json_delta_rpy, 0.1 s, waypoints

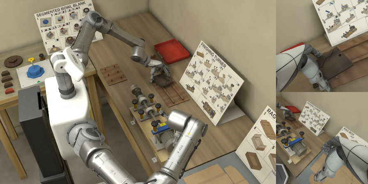R 477 -262 303, -22 12 -97, 89 43 -14, 89, tips 10 -2 134, 25 104 136, 6 104 135, -12 104 131. L 602 477 20, 6 -20 -98, -98 -21 -2, 104, tips 9 10 133, 25 -109 136, 7 -113 136, -11 -43 71. Base. Camera 122 -1222 1492, 14 73 -66, 96 -26 -9

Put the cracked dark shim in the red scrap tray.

{"right": {"position": {"x": 0.1, "y": 0.4, "z": -0.2}, "rotation": {"roll": 0.2, "pitch": 0.0, "yaw": 0.0}, "grip": 0.87, "thumb": {"thumb_x": -0.1, "thumb_y": -1.6, "thumb_z": 0.0}, "middle": {"middle_x": -0.1, "middle_y": 0.9, "middle_z": -0.7}, "ring": {"ring_x": -0.2, "ring_y": 0.5, "ring_z": 0.0}}, "left": {"position": {"x": 0.6, "y": 0.0, "z": 1.0}, "rotation": {"roll": 0.3, "pitch": 0.0, "yaw": 0.2}, "thumb": {"thumb_x": 0.3, "thumb_y": 0.1, "thumb_z": 0.1}, "index": {"index_x": 0.2, "index_y": -2.8, "index_z": -1.0}, "middle": {"middle_x": 0.0, "middle_y": -0.2, "middle_z": 0.0}, "ring": {"ring_x": 0.0, "ring_y": 0.0, "ring_z": 0.1}}, "base": {"forward": -0.6, "left": -0.1, "turn_left": 0.0}}
